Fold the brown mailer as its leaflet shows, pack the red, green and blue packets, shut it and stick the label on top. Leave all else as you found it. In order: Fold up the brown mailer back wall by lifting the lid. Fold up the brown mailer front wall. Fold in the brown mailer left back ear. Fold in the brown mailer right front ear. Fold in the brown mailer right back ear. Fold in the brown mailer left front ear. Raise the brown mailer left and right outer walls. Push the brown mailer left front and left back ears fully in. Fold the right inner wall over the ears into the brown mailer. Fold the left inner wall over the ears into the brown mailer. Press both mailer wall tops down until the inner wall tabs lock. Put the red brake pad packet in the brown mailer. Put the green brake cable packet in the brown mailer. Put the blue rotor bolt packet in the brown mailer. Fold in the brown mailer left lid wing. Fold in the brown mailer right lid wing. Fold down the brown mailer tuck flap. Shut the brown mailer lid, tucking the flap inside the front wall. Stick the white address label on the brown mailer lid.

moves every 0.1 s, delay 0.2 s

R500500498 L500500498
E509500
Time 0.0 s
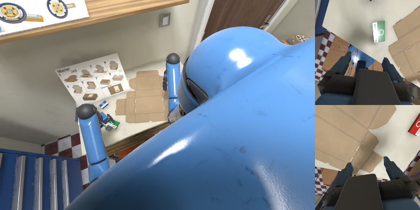C562 R522682385500600500567500574094e525650307 L423683306500600500568500574094e444648230 E452562

E532499
E565498
E597497
E622496
E634496
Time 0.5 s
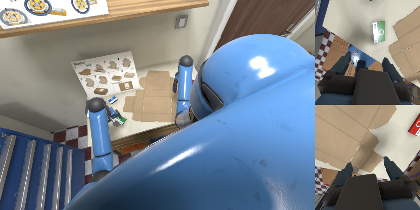C562 R555682376500600500582500557094e541650299 L441683322500600500583500556094e445648243 E465561

E632496
E615497
E586498
E550499
L499501499
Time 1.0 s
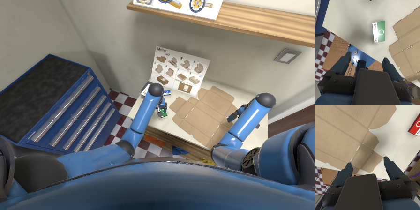C560 R631683311500600500600500494094e573650260 L508683339500600500600500494094e462648275 E503560

hold
hold
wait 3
B500500499
B501500492
B504500481
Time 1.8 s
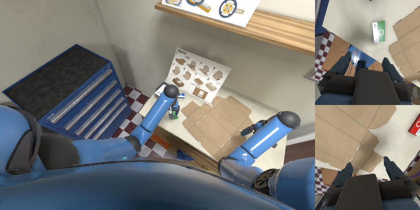C560 R637683301500600500599500486094e574650254 L516683338500600500599500486094e466648278 E508560

B506500468
B508500456
B510500445
B511500437
B512500431
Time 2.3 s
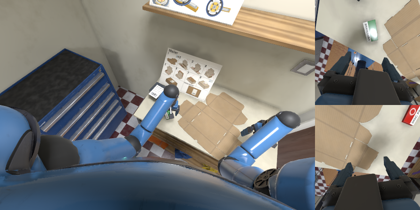C560 R637683301500600500599500486094e575650253 L516683338500600500599500486094e467648279 E508560

B513500428
B512500426
B510500424
B508500427
B508500433
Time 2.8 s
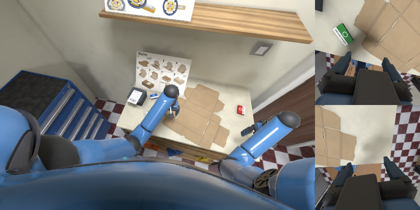C560 R638683301500600500599500486094e577650253 L517683338500600500599500486094e469648279 E508560

B508500444
B508500455
B508499465
B507499477
B505500490
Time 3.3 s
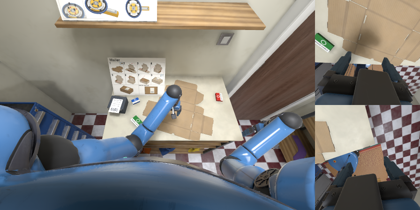C561 R643682300500600500599500486094e585649253 L522683337500600500599500486094e476648278 E508560

hold
hold
hold
hold
hold
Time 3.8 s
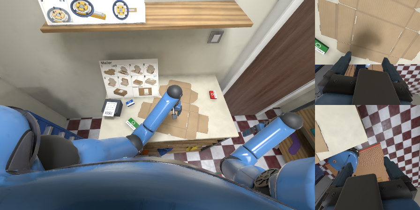C561 R643682300500600500599500486094e584649253 L523683337500600500599500486094e475648277 E508560

hold
hold
hold
hold
hold
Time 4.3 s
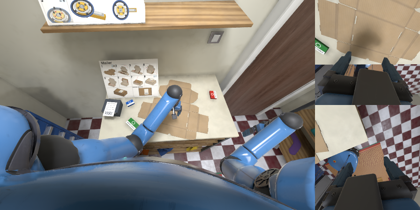C560 R643683300500600500599500486094e583649254 L522683337500600500599500486094e474648277 E508560

R502506499e497505501 L502505499e497505501
R502515499e497513501 L502513499e497513501
R502521499e497520501 L502520499e497519501
R501522499e497521501 L501522499e497521501
R501520499e498521501 L500519499e498520501
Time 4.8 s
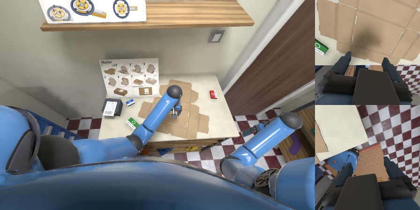C560 R643683300500600500599500486094e583651254 L522683337500600500599500486094e474649278 E508560

R500513499e498515501 L500512499e498514502
hold
hold
hold
hold
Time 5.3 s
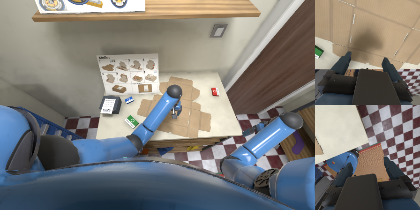C561 R643682300500600500599500486094e583649254 L522683337500600500599500486094e474648278 E508560

hold
R485506526510502499466 L506505515506504498500
R468510554520504498500 L510509531512508495500
R461510563523504497500 L511510537514509494500
R461508563522504498500 L511509538514509494500
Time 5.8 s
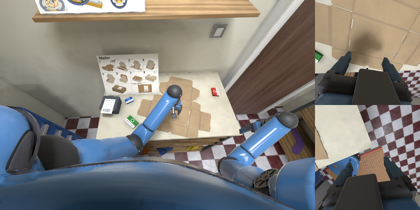C560 R636684311502599514599500483094e578651253 L524685344504600508598498480094e474647279 E508560

R461507563520503498500 L512508538514509495500
R461507562519503498500 L513507538514509495500
R461508561517503499500 L513508537515510494500
R461508561515502499500 L513508537515510494500
R461509560513502499500 L512510536514509494500
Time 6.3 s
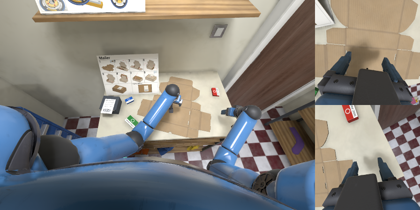C560 R614688346508588547597503477060e568653252 L530689365517593531592496462094e474646282 E508560

R460511560511502499500 L512511535514509494500
R461514559509501499500 L511513534514508494500
R462517557507500500500 L511515533513508494500
R462520556505500500500 L511517531512509495500
R464520552503500500500 L510516529512508495500
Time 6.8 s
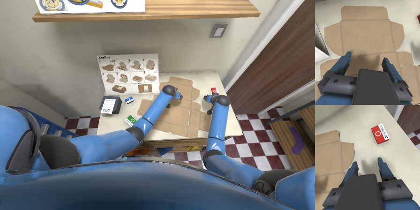C560 R593695379512578561597505475060e566650265 L537696385533581549584497446094e475644288 E508560

R477513531502500500500 L506510517508504497500
R492504509 L502503505
hold
hold
hold
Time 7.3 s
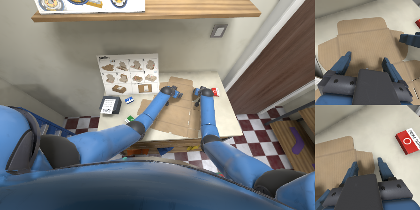C561 R583701393512577563597506475060e565645276 L539700393541573555580500440094e476641292 E508560

hold
R502502500 L502502499
R503502500
L502501498
hold
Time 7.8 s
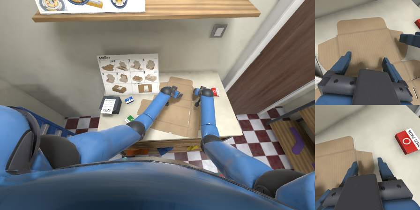C561 R584701393512577563597506475060e565645276 L539701392541573555580500440094e477641292 E508560

hold
hold
R499506499 L499506501
R497511500 L498511502
R496512500 L499511501
